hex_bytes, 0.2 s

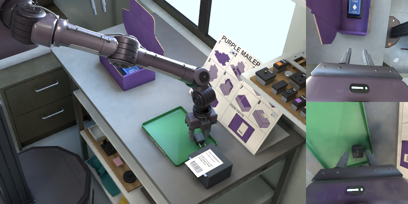R 188 1243 1101, 0 100 0, 94 0 34, 54. L -237 1061 1698, 15 95 -26, -86 0 -51, 35. Base. Camera 1282, 1 69 72, 100 -1 0

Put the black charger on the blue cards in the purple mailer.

80880C8B08037FF7F7DFD7FE7FB803800800800AD6800800800
